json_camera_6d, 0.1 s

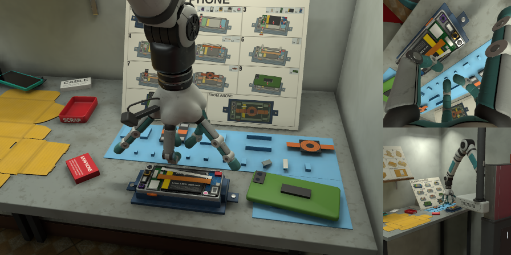R -21 46 691, 4 82 57, 26 -56 79, 28, tips 0 -26 133, 113 -37 129, 12 17 133, -12 16 133, -113 -36 129. Base. Camera 485, -4 -82 -57
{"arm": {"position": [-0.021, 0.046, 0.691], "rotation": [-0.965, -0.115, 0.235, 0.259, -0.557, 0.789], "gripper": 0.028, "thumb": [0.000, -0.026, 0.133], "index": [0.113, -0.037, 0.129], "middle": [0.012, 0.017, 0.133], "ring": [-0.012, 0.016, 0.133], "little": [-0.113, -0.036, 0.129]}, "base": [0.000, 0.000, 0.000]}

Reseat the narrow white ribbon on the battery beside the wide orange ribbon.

{"arm": {"position": [-0.018, 0.056, 0.681], "rotation": [-0.963, -0.120, 0.242, 0.267, -0.555, 0.788], "gripper": 0.020, "thumb": [0.000, -0.023, 0.132], "index": [0.113, -0.036, 0.129], "middle": [0.009, 0.013, 0.133], "ring": [-0.009, 0.012, 0.133], "little": [-0.113, -0.036, 0.129]}, "base": [0.000, 0.000, 0.000]}
